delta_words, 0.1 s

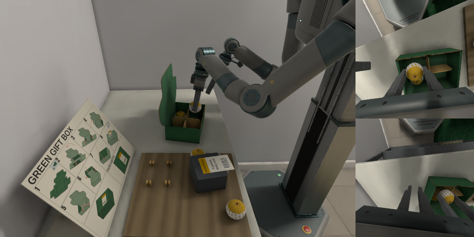R 160 574 1111, -39 92 -8, -20 -17 -96, 22. L 81 586 975, -13 99 2, -20 0 -98, 56. Base. Camera 689, -1 56 83, 100 1 0

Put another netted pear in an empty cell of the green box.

R near 1 tipaway 0 L down 50 tipaway 0 close 2 B500500500
